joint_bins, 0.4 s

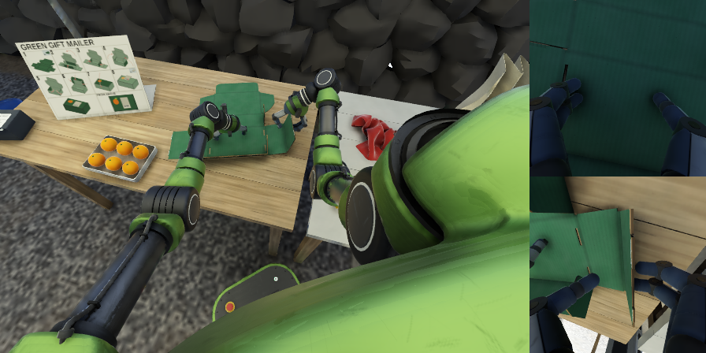R joints 33 29 80 57 -109 103, 585 -405 864, 6 23 -97, -41 -88 -24, 41, tips 0 -32 130, 12 30 131, -12 23 130. L joints -31 49 38 37 -61 83, 706 -199 821, 40 -9 -91, -31 -95 -4, 101, tips 0 60 145, 12 -58 146, -12 -58 146. Torso joints 556. Base. Head -29 60. Camera 88 -32 1545, 44 -24 -87, -48 -88 0

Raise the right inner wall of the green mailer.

138 125 134 127 124 119 90 128 128 128 128 128 128 128 133 128 128 128 129 128 128 128 207 128 128 128 128 128 128 128 128 128 128 128 128 128 128 128
